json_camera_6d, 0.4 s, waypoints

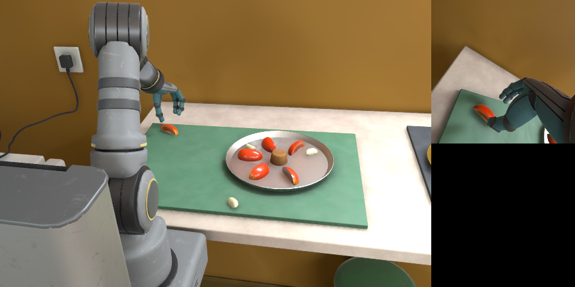R -126 -80 1158, 6 86 51, 66 -42 63, 41, tips 13 12 104, 18 66 105, 4 66 105. Base. Camera 1461, -5 -86 -51
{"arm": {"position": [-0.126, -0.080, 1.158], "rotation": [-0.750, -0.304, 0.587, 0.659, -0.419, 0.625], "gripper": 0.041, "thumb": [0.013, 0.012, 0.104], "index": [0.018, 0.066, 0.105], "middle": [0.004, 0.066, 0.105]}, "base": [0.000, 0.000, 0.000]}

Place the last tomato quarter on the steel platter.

{"arm": {"position": [-0.124, -0.049, 1.175], "rotation": [-0.763, -0.294, 0.575, 0.644, -0.425, 0.637], "gripper": 0.027, "thumb": [0.013, 0.019, 0.104], "index": [0.018, 0.059, 0.105], "middle": [0.004, 0.058, 0.105]}, "base": [0.000, 0.000, 0.000]}
